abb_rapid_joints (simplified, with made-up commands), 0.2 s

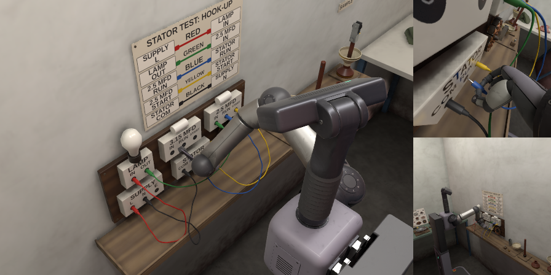R joints 113 17 35 100 73 66 8, 542 -136 86, 48 12 -87, -2 -99 -15, 2, tips 16 28 91, 15 48 91, 5 38 52, -9 37 47. Torso joints 823. Base. Camera -167 515 1181, 52 -50 -70, -70 -71 -1
MoveAbsJ [112.8,17.4,35.0,100.2,73.4,66.1,8.5], v10, fine, tool0;
g_MoveTo 2.0;
Set_thumb [15.8,28.4,90.8];
Set_index [15.4,47.6,91.2];
Set_middle [5.5,38.5,52.1];
Set_ring [-8.7,36.7,46.8];
Set_torso [822.9];
Set_base [0.0,0.0,0.0];

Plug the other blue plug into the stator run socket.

MoveAbsJ [112.6,17.2,35.1,100.0,73.5,66.2,8.6], v10, fine, tool0;
g_MoveTo 0.0;
Set_thumb [16.6,34.9,88.0];
Set_index [16.5,42.1,88.2];
Set_middle [5.5,38.5,52.0];
Set_ring [-8.7,36.7,46.9];
